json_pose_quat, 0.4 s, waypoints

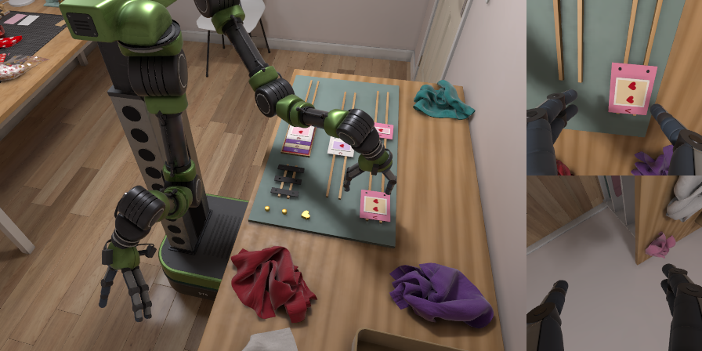R 119 -688 160, 16 -74 -65, 90 -16 41, 126, tips 0 -75 146, 12 74 147, -12 74 147. L 637 -170 98, -1 0 -100, 100 2 -1, 101, tips 0 60 145, 12 -58 146, -12 -59 146. Base. Camera 542 -955 985, -19 64 -74, 97 24 -4
{"right": {"position": [0.119, -0.688, 0.160], "rotation": [0.384, 0.746, 0.520, -0.160], "gripper": 0.126, "thumb": [0.000, -0.075, 0.146], "index": [0.012, 0.074, 0.147], "middle": [-0.012, 0.074, 0.147]}, "left": {"position": [0.637, -0.170, 0.098], "rotation": [0.006, -0.699, -0.715, 0.003], "gripper": 0.101, "thumb": [0.000, 0.060, 0.145], "index": [0.012, -0.058, 0.146], "middle": [-0.012, -0.059, 0.146]}, "base": [0.000, 0.000, 0.000]}

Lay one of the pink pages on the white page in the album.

{"right": {"rotation": [0.381, 0.749, 0.519, -0.156]}, "left": {"position": [0.674, -0.175, 0.069], "rotation": [0.000, -0.697, -0.717, -0.002], "gripper": 0.102, "index": [0.012, -0.059, 0.146]}}
